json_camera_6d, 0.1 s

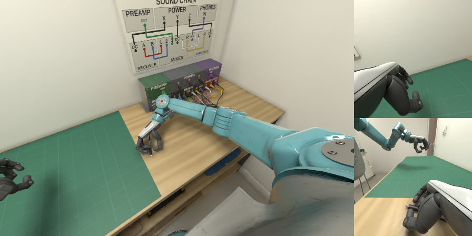R -111 149 561, 19 98 6, -96 20 -20, 12, tips 18 28 106, 17 66 108, 6 43 74. L -445 165 388, 3 29 96, 76 62 -21, 12, tips 17 -28 107, 17 -66 108, 6 -44 74. Base. Head -33 45. Camera 510, 0 -71 -71
{"right": {"position": [-0.111, 0.149, 0.561], "rotation": [0.212, 0.019, -0.977, -0.958, 0.200, -0.204], "gripper": 0.012, "thumb": [0.018, 0.028, 0.106], "index": [0.017, 0.066, 0.108], "middle": [0.006, 0.043, 0.074]}, "left": {"position": [-0.445, 0.165, 0.388], "rotation": [0.650, -0.733, 0.201, 0.759, 0.617, -0.208], "gripper": 0.012, "thumb": [0.017, -0.028, 0.107], "index": [0.017, -0.066, 0.108], "middle": [0.006, -0.044, 0.074]}, "base": [0.000, 0.000, 0.000], "head": [-0.577, 0.785]}

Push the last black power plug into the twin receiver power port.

{"right": {"position": [-0.111, 0.154, 0.568], "rotation": [0.212, 0.019, -0.977, -0.958, 0.200, -0.204], "gripper": 0.012, "thumb": [0.018, 0.028, 0.106], "index": [0.017, 0.066, 0.108], "middle": [0.006, 0.044, 0.074]}, "left": {"position": [-0.445, 0.164, 0.388], "rotation": [0.650, -0.733, 0.201, 0.759, 0.617, -0.207], "gripper": 0.012, "thumb": [0.017, -0.028, 0.107], "index": [0.017, -0.066, 0.108], "middle": [0.006, -0.044, 0.074]}, "base": [0.000, 0.000, 0.000], "head": [-0.579, 0.785]}
